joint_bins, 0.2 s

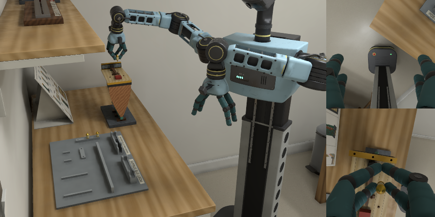R joints 63 124 -59 84 -91 96 -13, 168 -726 317, -11 -24 -96, -92 40 0, 0, tips 18 -5 130, 19 8 130, -19 13 131, -19 -13 131. L joints 104 18 -85 83 -78 101 -23, 475 29 310, 0 0 -100, 0 -100 0, 112, tips 19 66 131, 19 -66 131, -19 -66 131, -19 66 131. Torso joints 763. Base. Camera 1430 554 822, -72 -56 -41, -61 79 -1

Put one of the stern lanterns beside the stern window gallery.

125 127 125 110 127 127 129 1 128 128 128 128 128 128 128 128 128 128 128 128 128 127 128 127 128 128 127 255 128 128 128 128 128 128 128 128 128 128 128 128 128 128 128 128
